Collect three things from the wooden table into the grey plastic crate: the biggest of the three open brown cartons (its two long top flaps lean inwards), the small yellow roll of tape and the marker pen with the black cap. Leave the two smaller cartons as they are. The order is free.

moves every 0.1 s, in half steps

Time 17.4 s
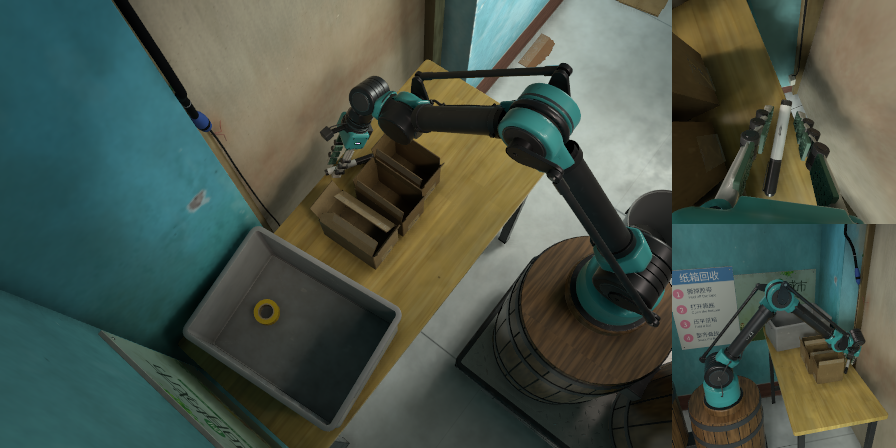C569 R458878428459587474469514594026

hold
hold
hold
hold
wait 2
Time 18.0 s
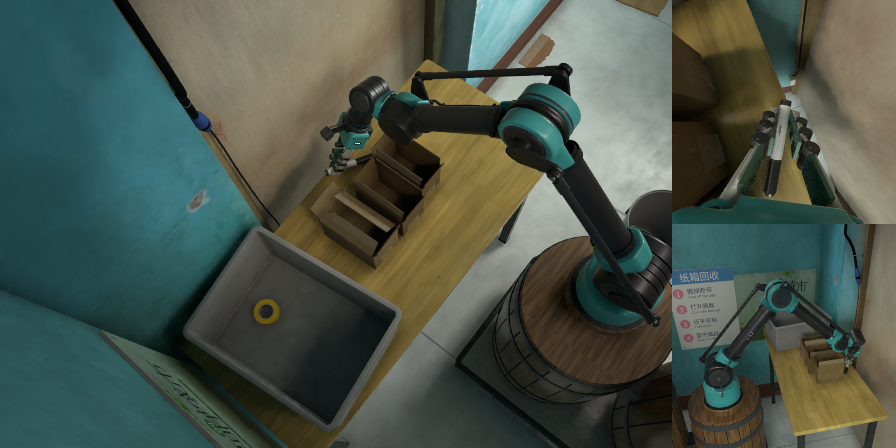C569 R458878428459587474469514594015

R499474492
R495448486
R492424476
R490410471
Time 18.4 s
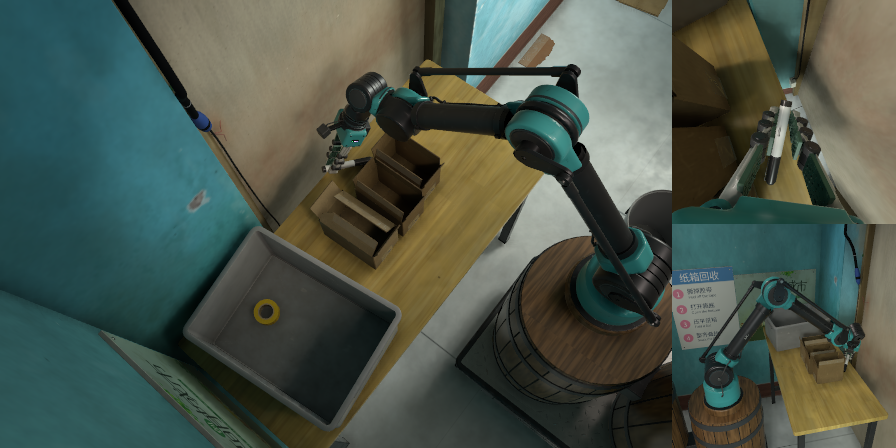C569 R457869425459587474469514594017

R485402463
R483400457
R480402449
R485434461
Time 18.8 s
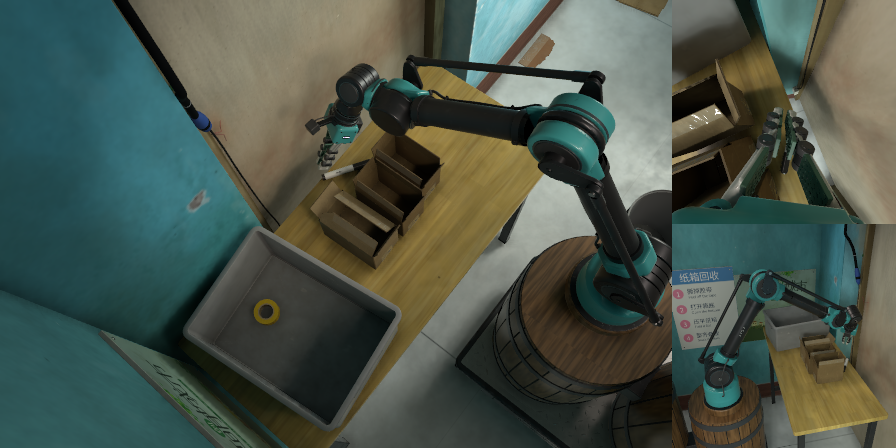C569 R454848417460588474469514594006

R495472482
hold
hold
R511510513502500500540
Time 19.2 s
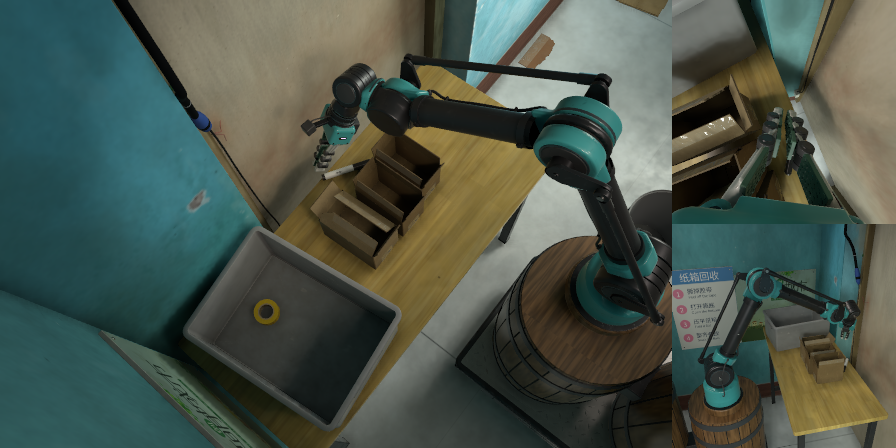C569 R453845414459587474469514594006

R520524529
R527546540504500502500
R527564544508500503500
R522572533508500503500
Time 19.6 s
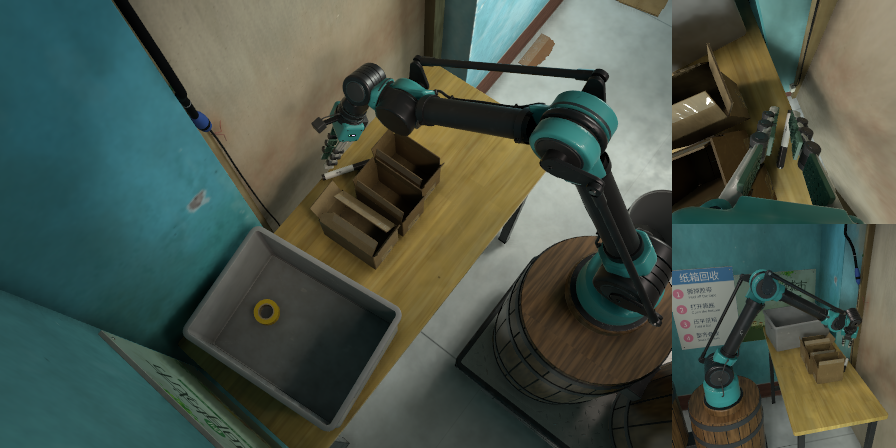C569 R458855422458588477469510595024

R513570519506500502500
R507554508
R504536502502500500500
R502516500
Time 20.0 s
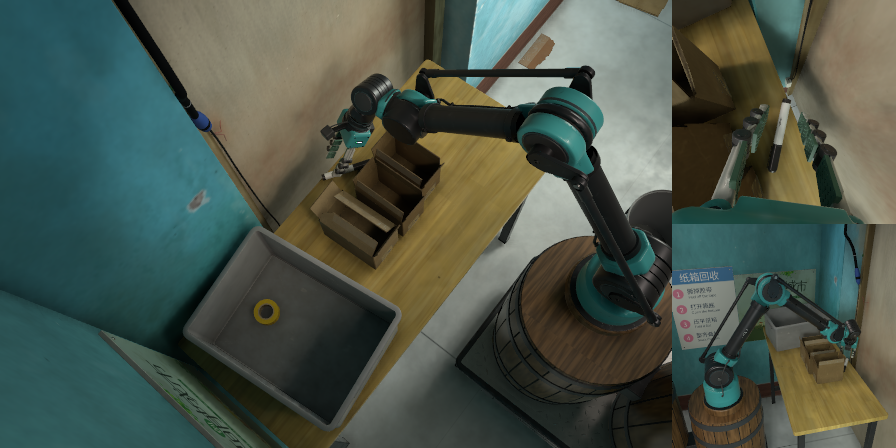C569 R459868425457588479469507595046

R500504498
hold
hold
R502496500
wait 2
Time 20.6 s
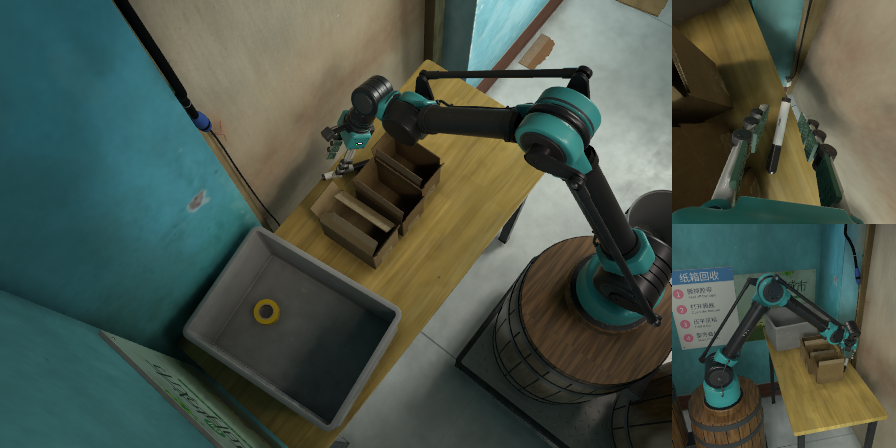C569 R459869425457588479469507595046

hold
R498514498
R494530496500502500500
R492532497
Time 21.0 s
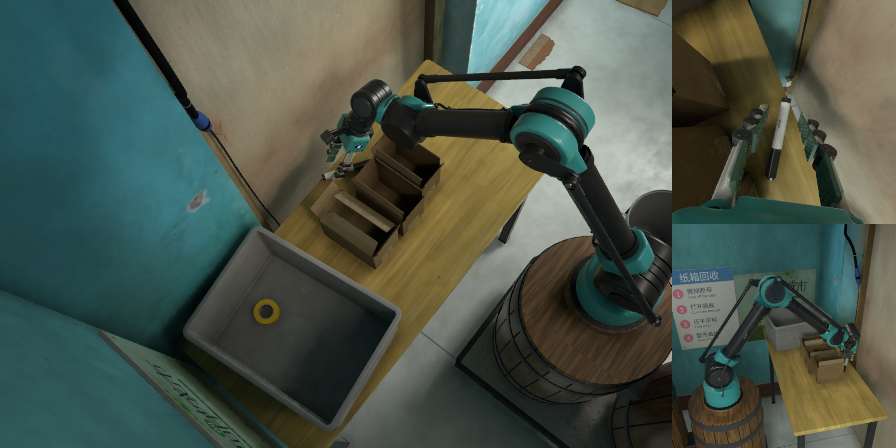C569 R458873425457588480470507595046

R494528496
R496524496
R496520496
R498508496500502500500
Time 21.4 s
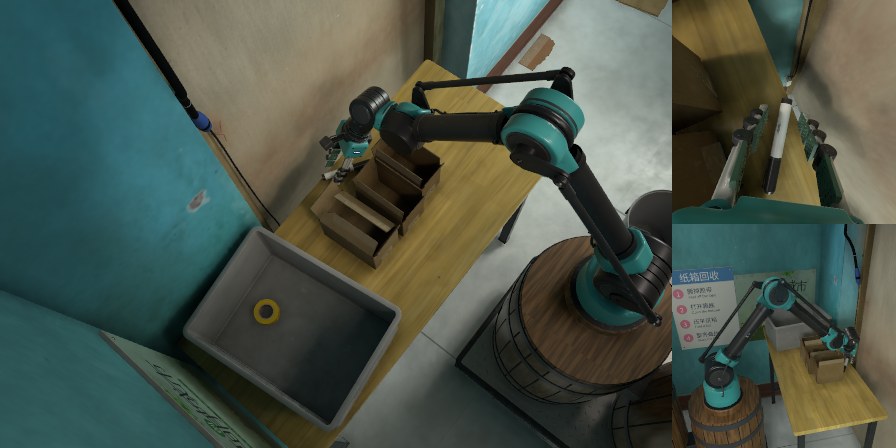C569 R457879424457588480470507595046

R500500498
hold
R502496500502500500462
hold
R500496500500500500500
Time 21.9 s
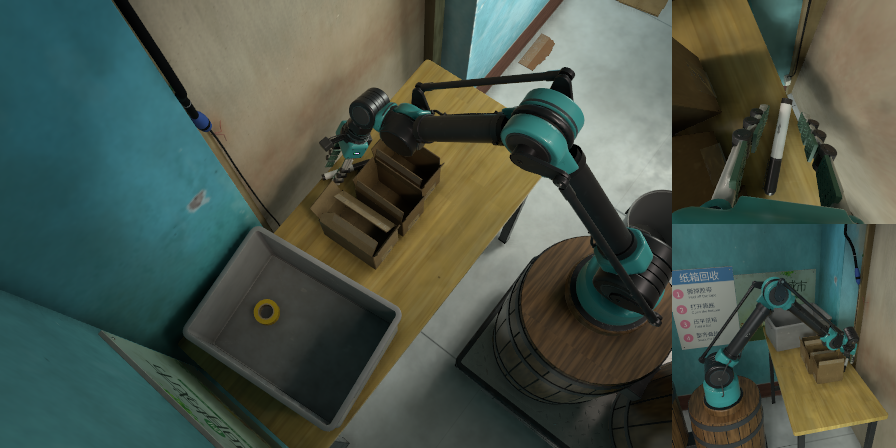C569 R457879424457588481471507595046

hold
hold
hold
hold
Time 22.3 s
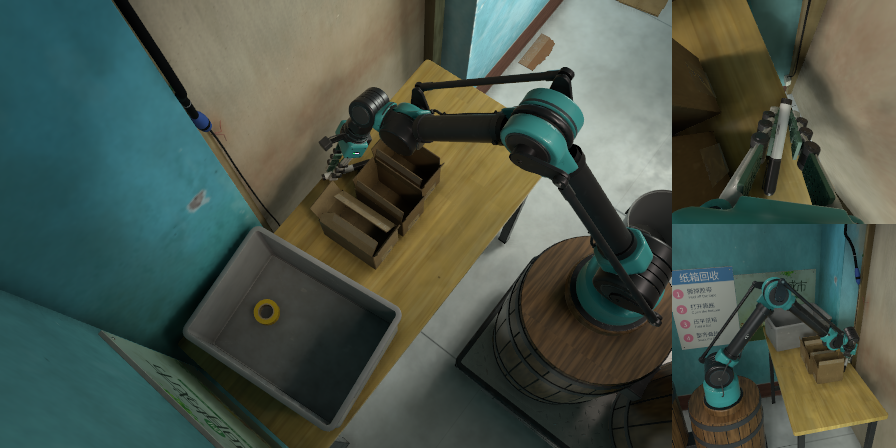C569 R457879424457588480471507595016

hold
hold
hold
R494474494
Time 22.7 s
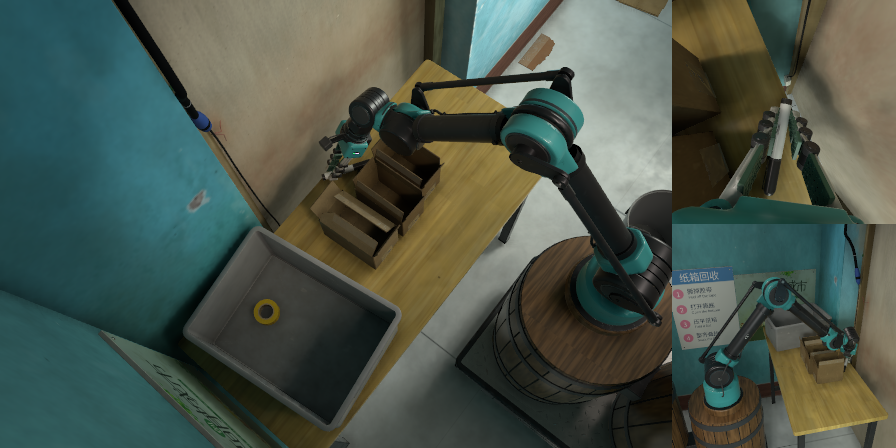C569 R457878424457588480471507595015

R485450489
R479426481
R470410474
R466402466
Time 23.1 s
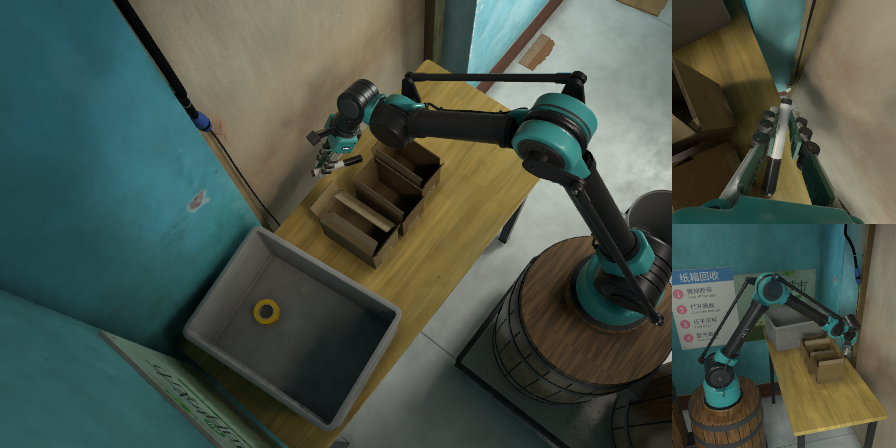C569 R451862420458588480471507595015

R463402460
R462406450
R462412443
R459420435
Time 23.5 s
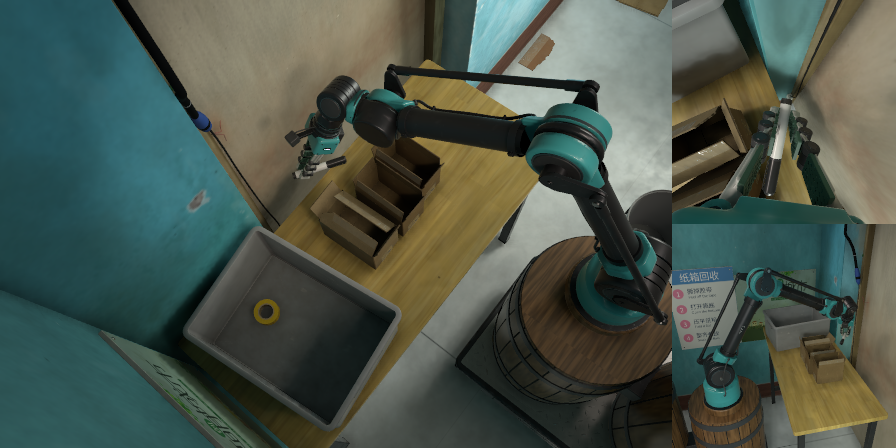C569 R443843409458588481471507595015

R459426429
R460436419
R460444413
R459456407
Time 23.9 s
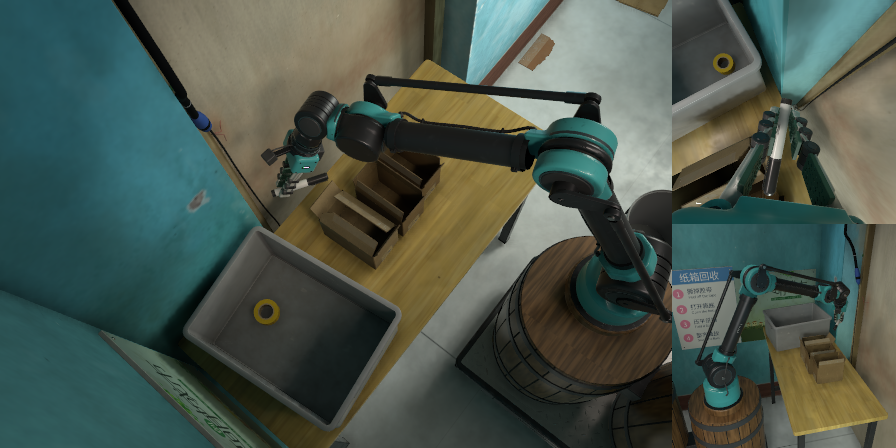C569 R433830392457588481471507595015

R463464402
R465474400500502502500
R465482398
R467490398
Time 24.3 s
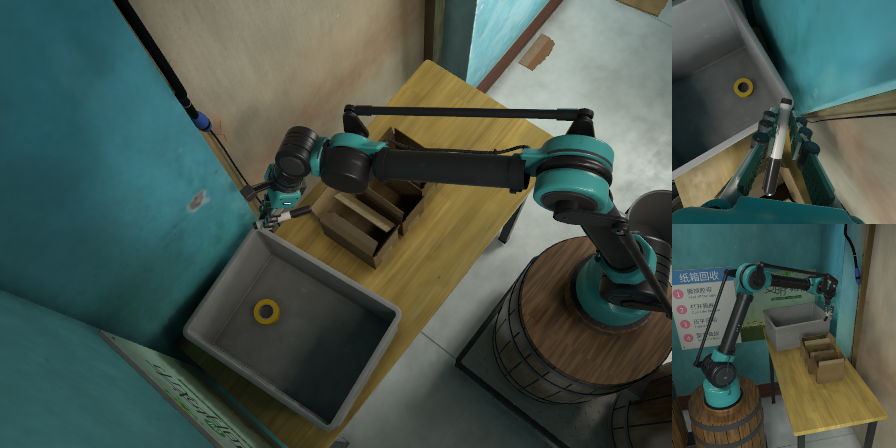C569 R425826370457588482472506596015

R467498398
R469508398
R469516398498500500500
R469528402
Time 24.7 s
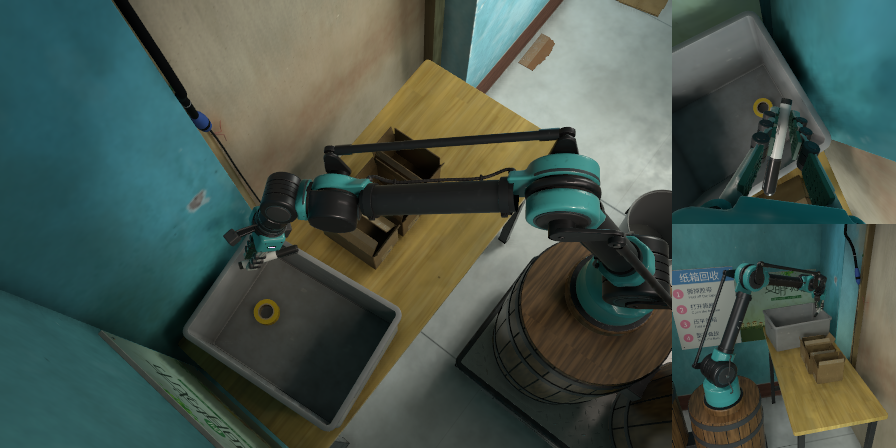C569 R418829348457588481472507596015

R469538406
R472550412
R474562420
R477572429
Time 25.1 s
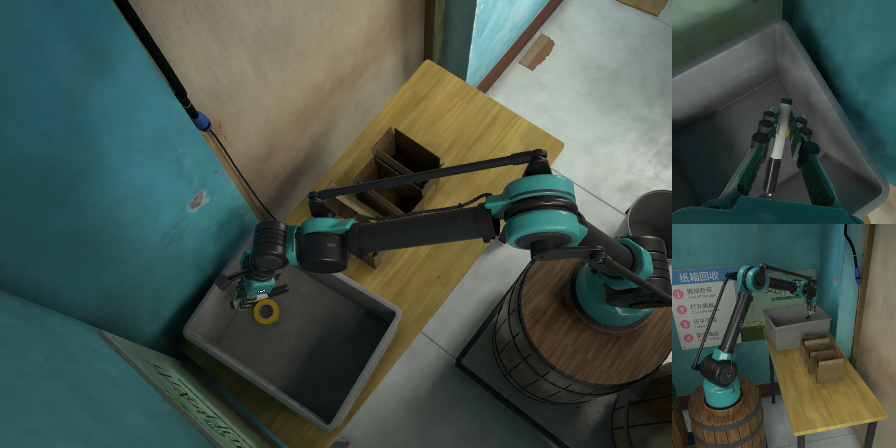C569 R411842329457588481472507596015

R480580437
R482586447
R485590457500502500500
R488588465
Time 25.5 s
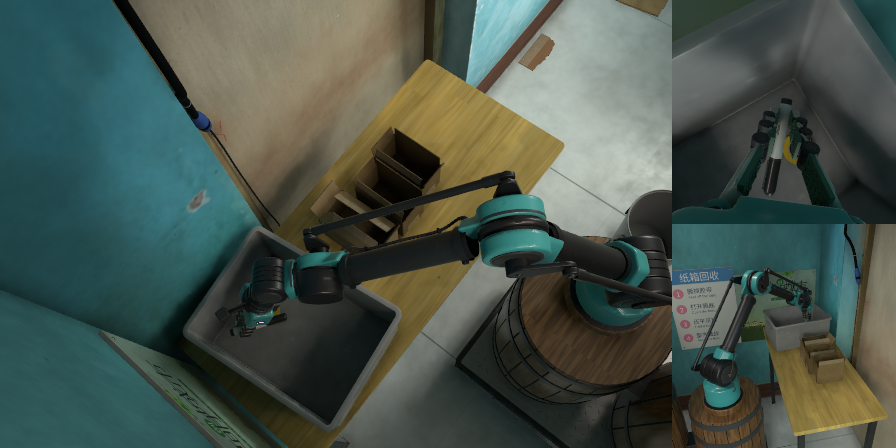C569 R407862318456588481473507596015

R490580475
R495562482
R497544488
R500530494
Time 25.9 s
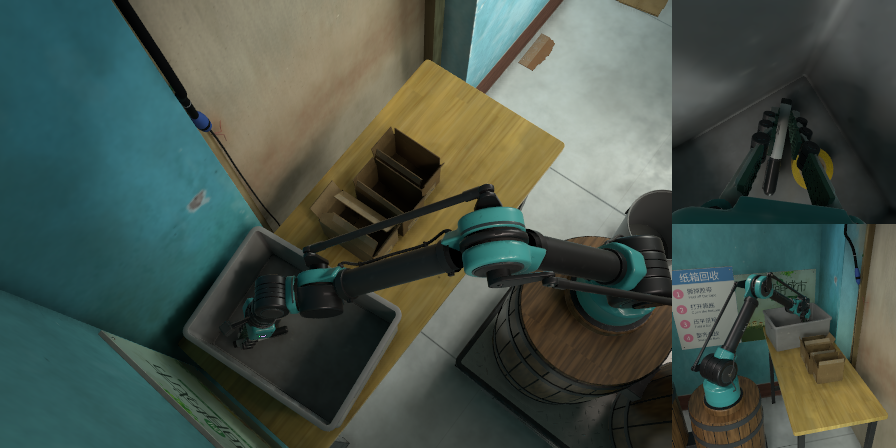C569 R405875314456588481473507596015

R502522496500500500520
R502510498
hold
hold
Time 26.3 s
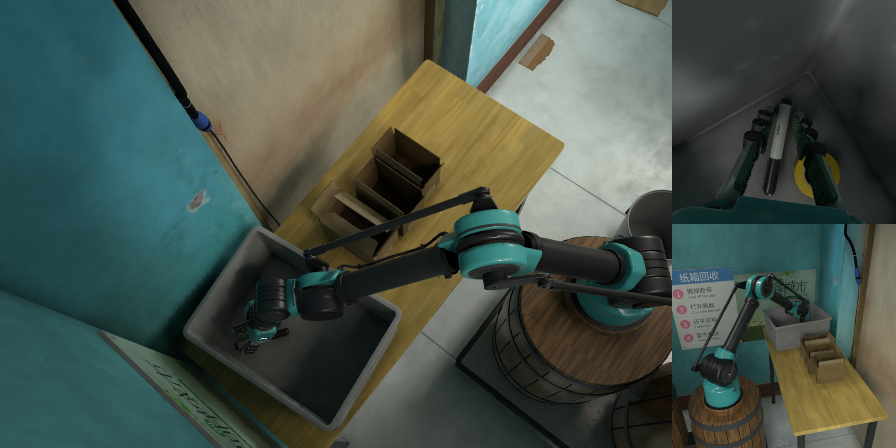C569 R405878314456588481473507596034

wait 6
R502496502
hold
hold
hold
R510474505500498500500
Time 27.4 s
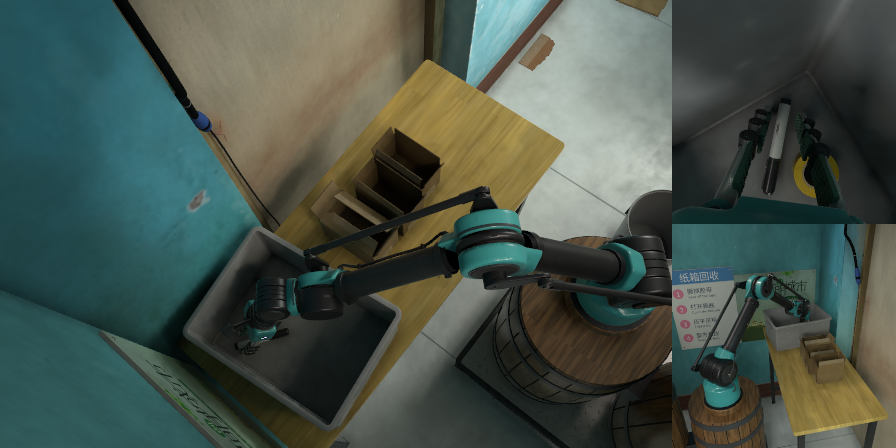C569 R405878314456588481473507596035

R519450509500498500506
R529426514500494502500
R535410518500490502500
R542402521500488502500
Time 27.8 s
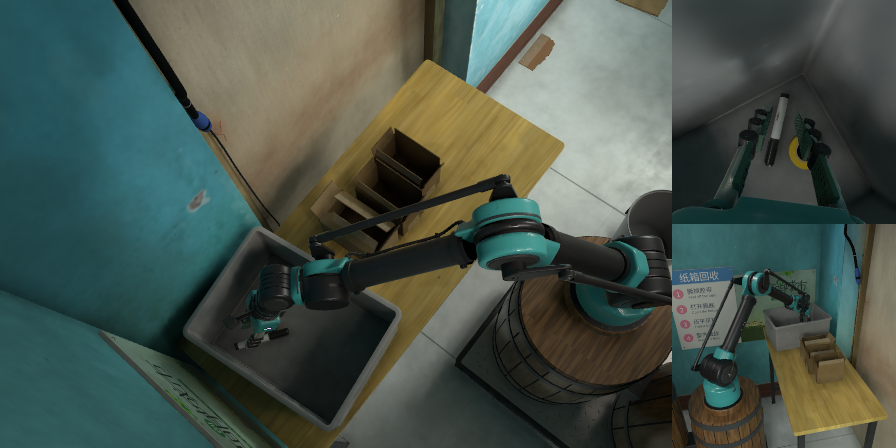C569 R410864317457588480468507595038

R546402525500486502500
R550406529500484502500
R554410532500482502500
R561416534500482502500
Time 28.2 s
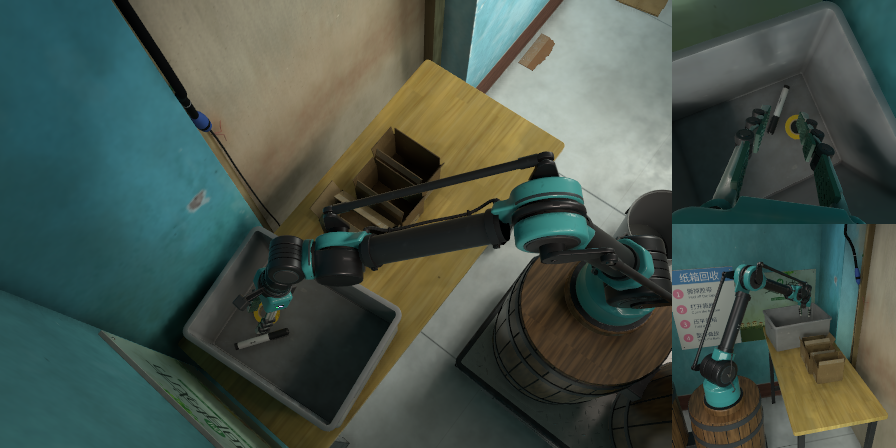C569 R421844323459588475458506590041

R567422541500482504500
R573432545500482504500
R578442551500482502500
R582456554500482502500
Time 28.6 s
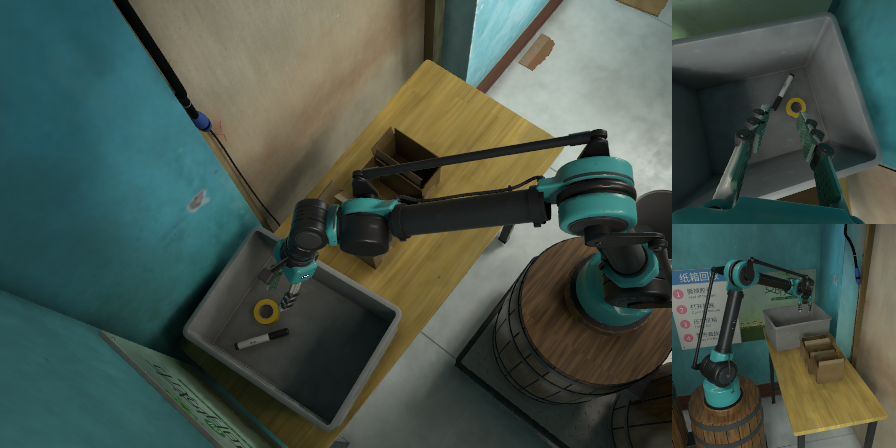C569 R436829333460587470446504584041

R586468556502480502500
R590484558502480502500
R590498560500482502500
R589508562500482502500
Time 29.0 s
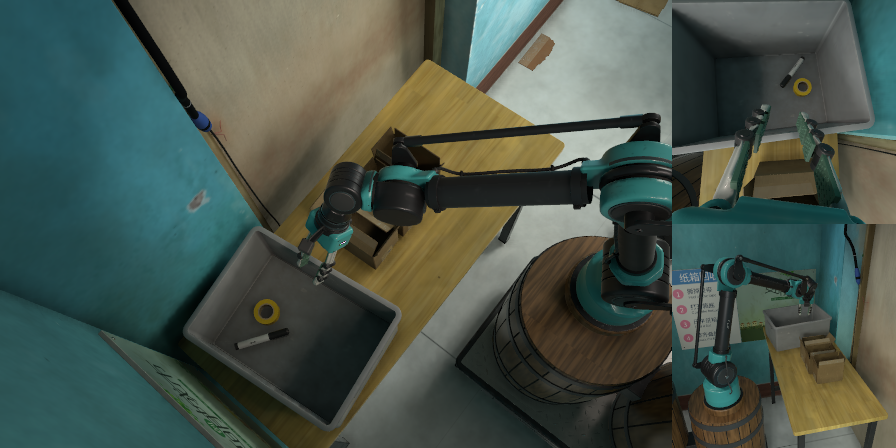C569 R455826345463586465434502575041

R589516562502482500500
R588520560502484500500
R586520560502484500500
R586522560502484500500
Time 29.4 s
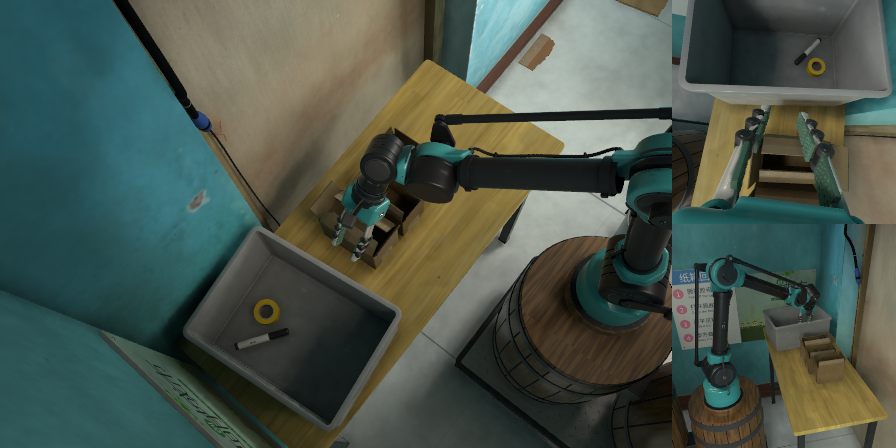C569 R473830358466586461425501567041

R586524560500486500500
R580526555500490500500
R567526547502492500500
R548526533
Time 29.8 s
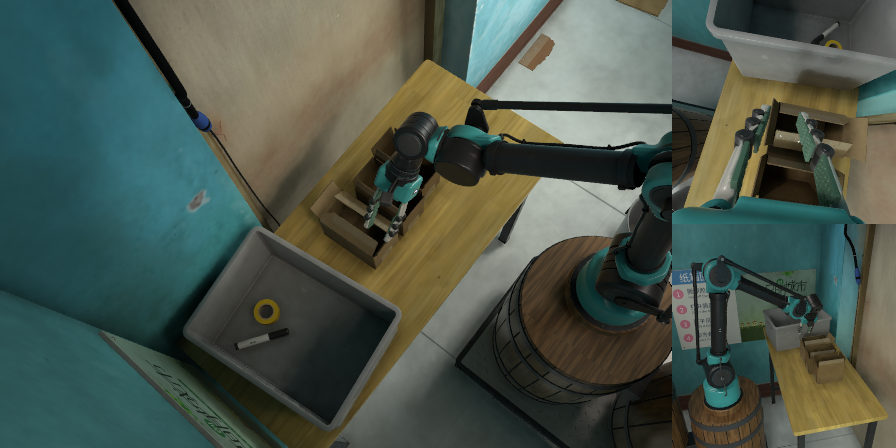C569 R490835370468585458420499560041

R529524520
R513516509
R504504504
hold
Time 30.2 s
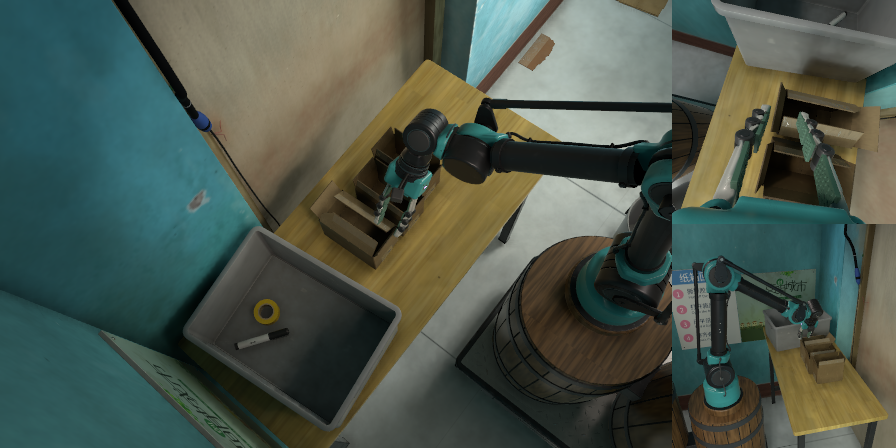C569 R494839373469585459420500560041

R502498500
hold
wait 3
R500500498
hold
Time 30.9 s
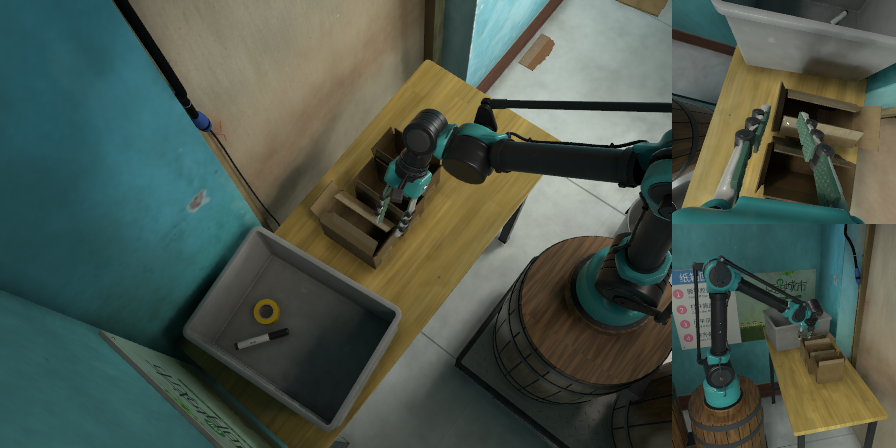C569 R494839373469586459420500560041

hold
hold
R491516487
R482536475
R480546471
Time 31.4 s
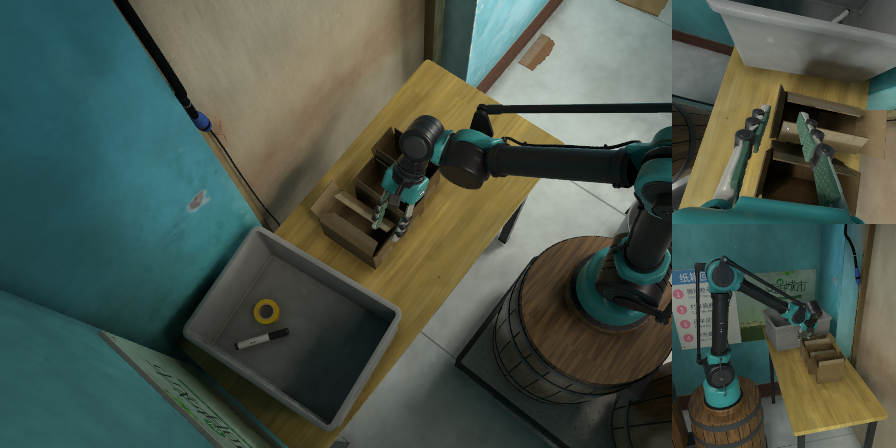C569 R492843370469586459420500560041

R482548473
R484548475
R484546477
R486540479
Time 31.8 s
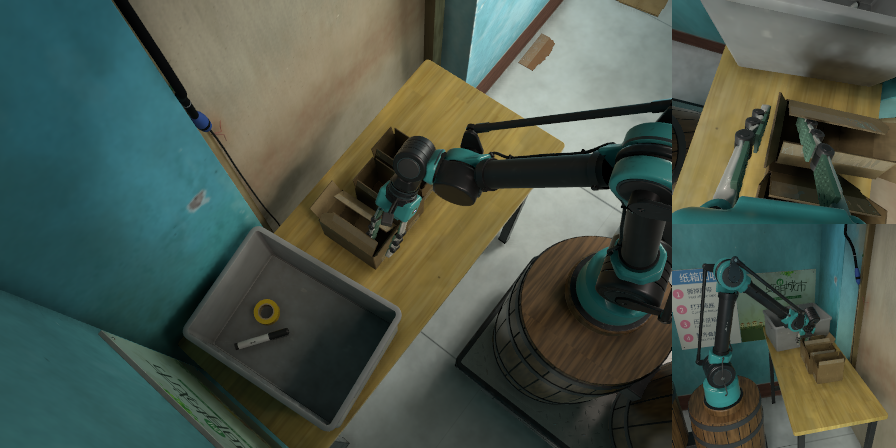C569 R488854365469586459420500560041

R489532483
R493516488
hold
hold
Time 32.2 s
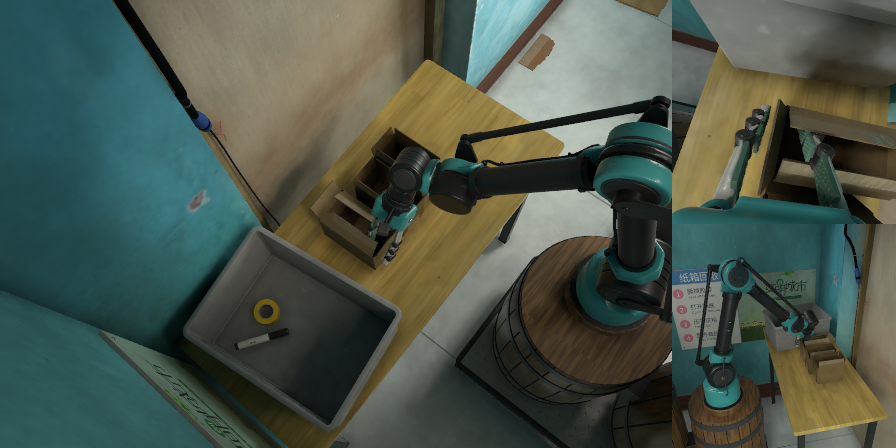C569 R486859362469586459420500560041

R502498502500500500460
R502498500500500500460
R502498500500500500460
R502496500500500500460
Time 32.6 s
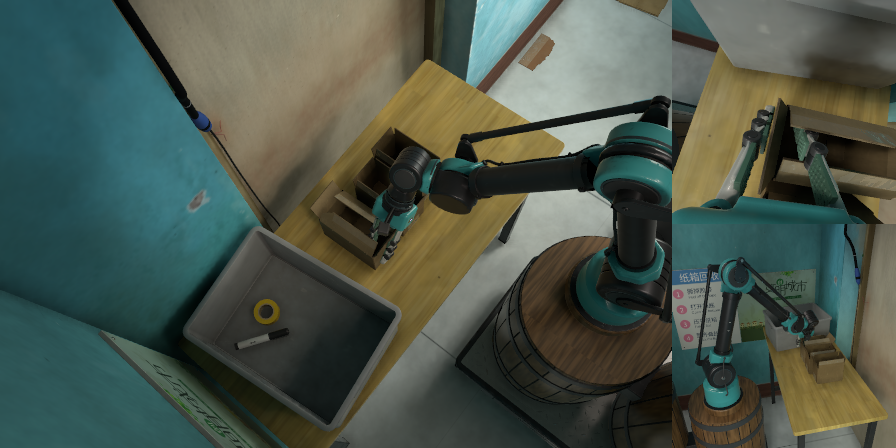C569 R486859362469586459420500560023

hold
hold
hold
hold
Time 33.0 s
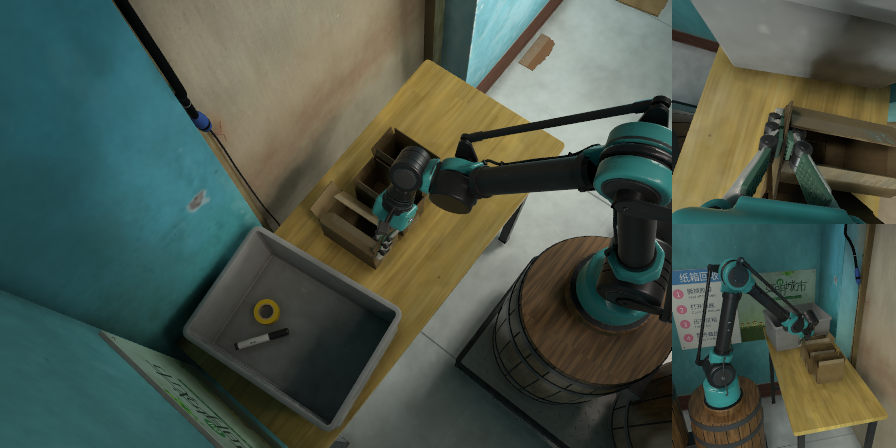C569 R486859363469586459420500560001

hold
hold
R500474496
R497446492
R497420486500502500500
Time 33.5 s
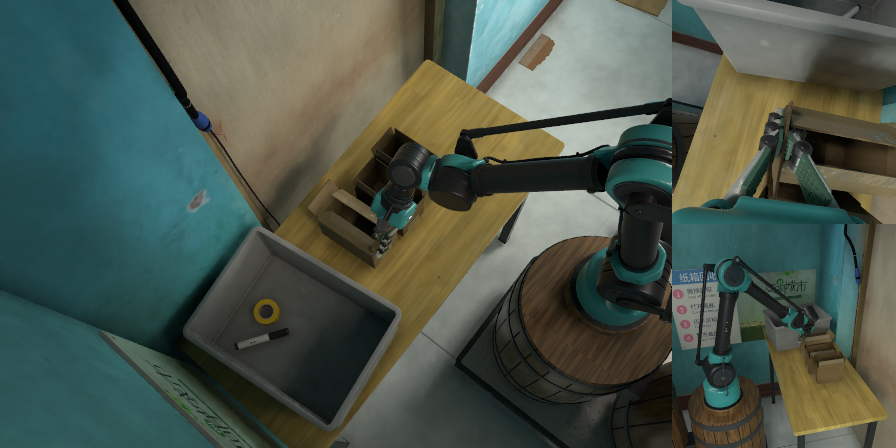C569 R486851362470586459420500560001

R493402482500504500500
R492392476500504502500
R490392471498504502500
R488394467498504502500
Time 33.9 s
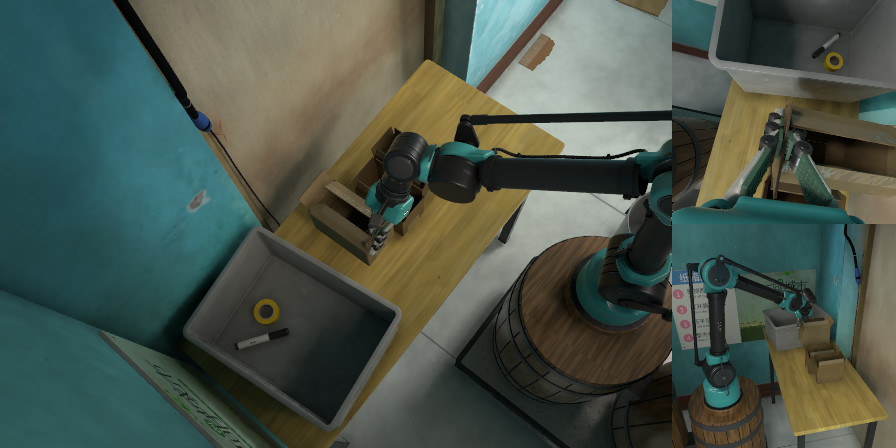C569 R484829356469586460422500562001

R485394461498504502500
R483398453500506502500
R480402447500506502500
R478406439498506502500
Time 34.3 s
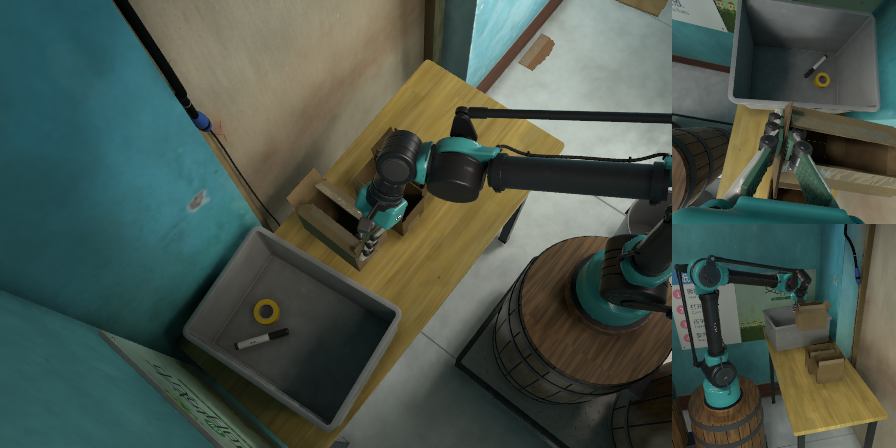C569 R480808346467586462424500565001

R473412434
R469424424498504502500
R466434416498506502500
R464446408498506502500
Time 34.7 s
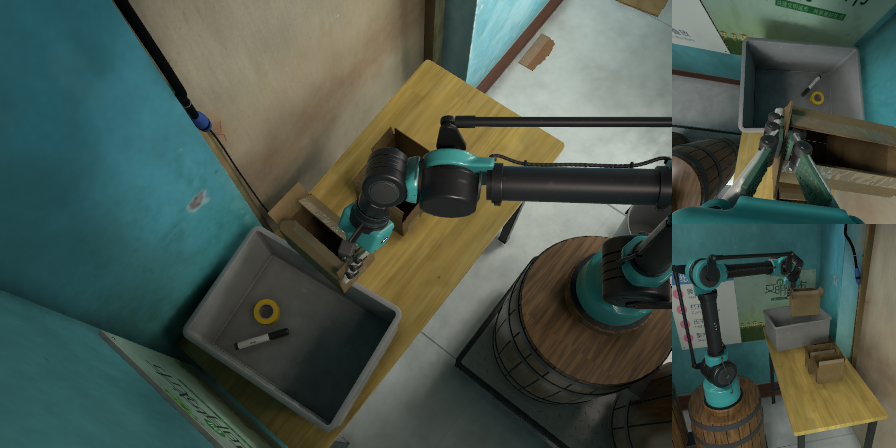C569 R473792330465586463427500568001

R463464404498506502500
R463496404498506500500
R464530410
R471562426498504502500
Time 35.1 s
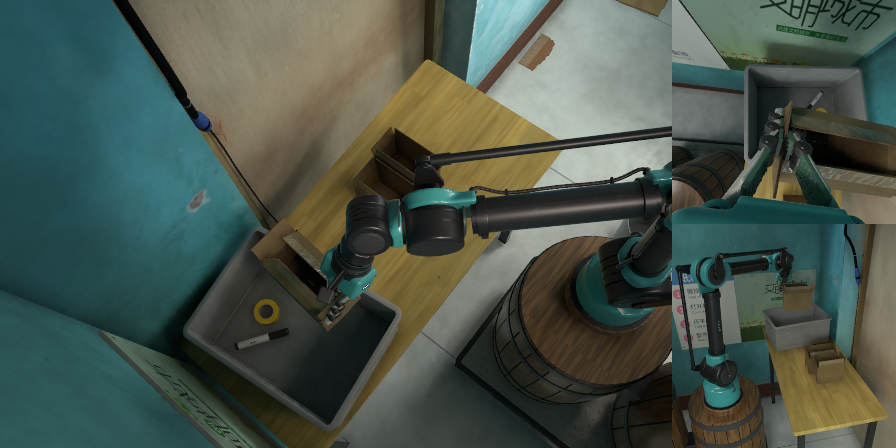C569 R464794310464586464429500571001

R480586443500506502500
R487598461500506500500
R490604473500504500500
R495606482500504500500
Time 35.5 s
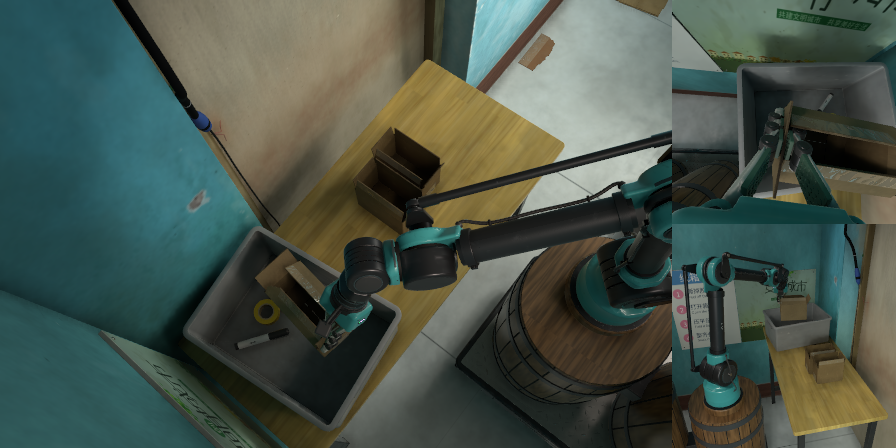C569 R461817302462586465432500573001

R497606488500504500500
R499606492500504500500
R500604496502504500500
R502598500502504498500
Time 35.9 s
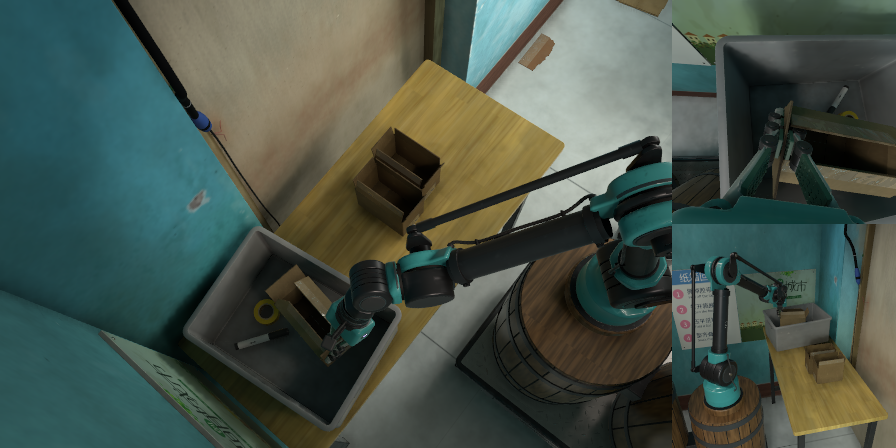C569 R461840300460585466435500576001

R502588500
R502568500
R502548502500502500500
R502534502
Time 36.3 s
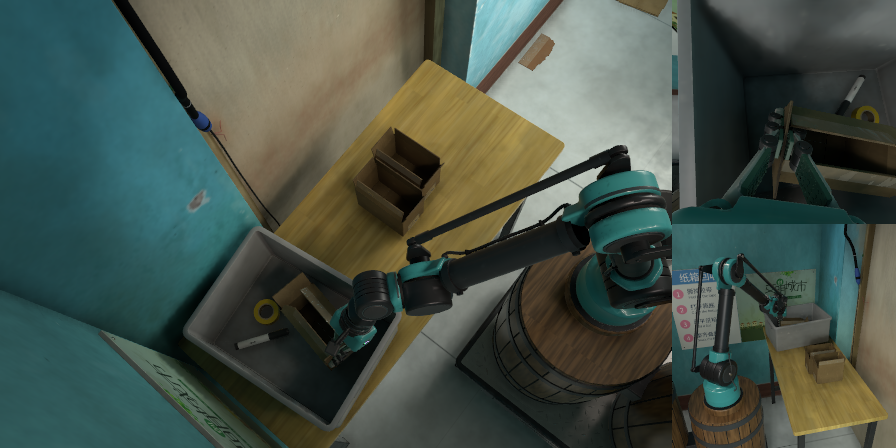C569 R461855300460585466436500577001

R502524502
R502510500
hold
hold
hold
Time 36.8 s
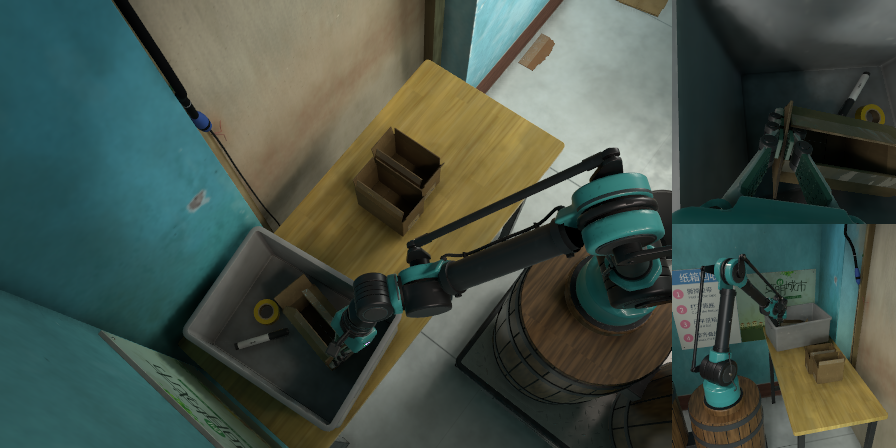C569 R461857300460586466436500577001

hold
hold
R502496502
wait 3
R502498502502500500522
hold
hold
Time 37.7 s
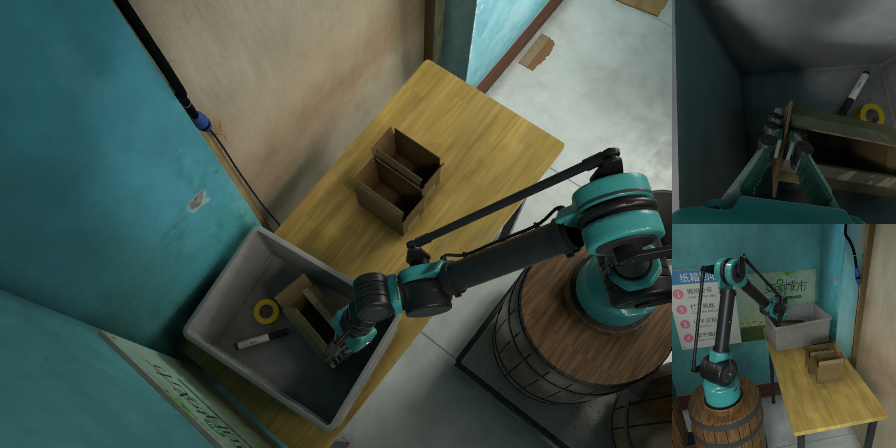C569 R461857300461586467436500577007

R502496500
hold
hold
R508486505
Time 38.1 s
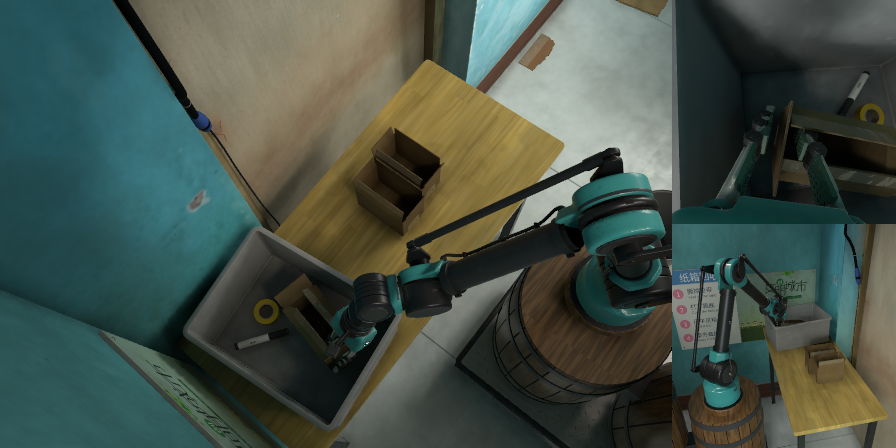C569 R461857300461586467436500577028

R517466513
R530442522
R538420529
R546408531
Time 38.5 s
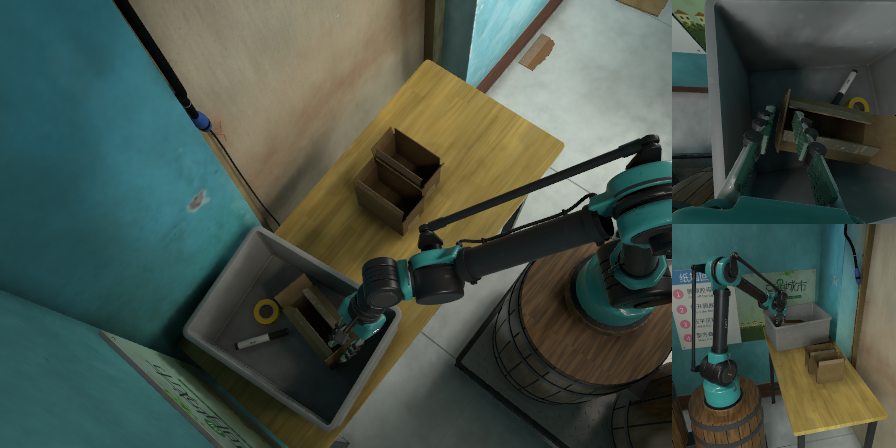C569 R467844306461586467436500577028

R550404531
R550406529
R548412523
R539428517
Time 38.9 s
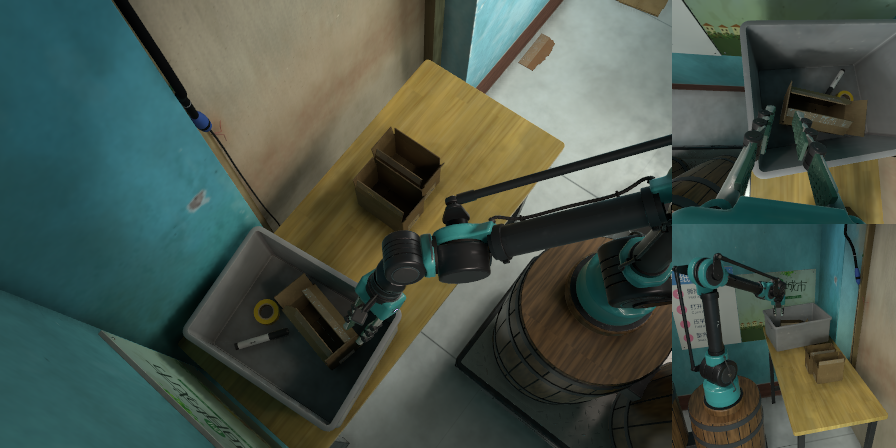C569 R477825311461586467436500577028

R529448514
R519468509
hold
hold
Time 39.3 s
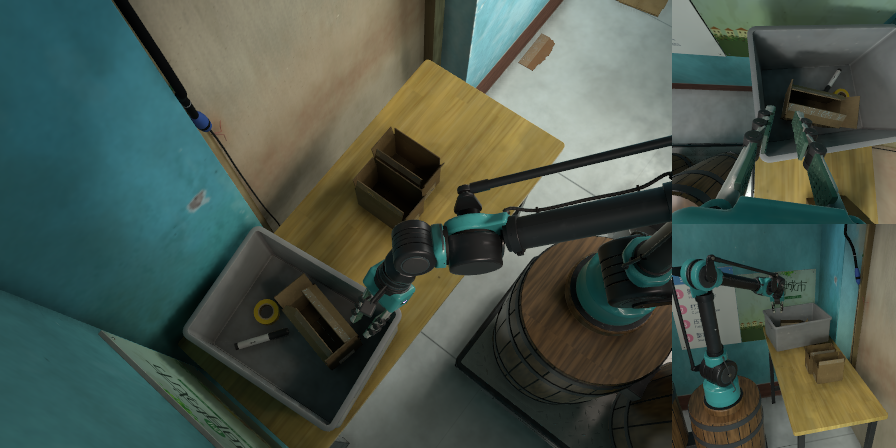C569 R480819313461586467436500577028

R500498498
hold
hold
hold
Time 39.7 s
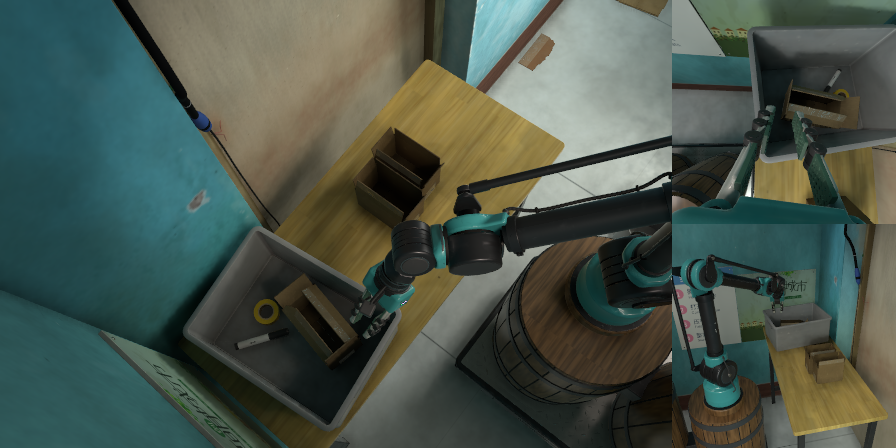C569 R480819313461586467436500577028

hold
hold
hold
hold
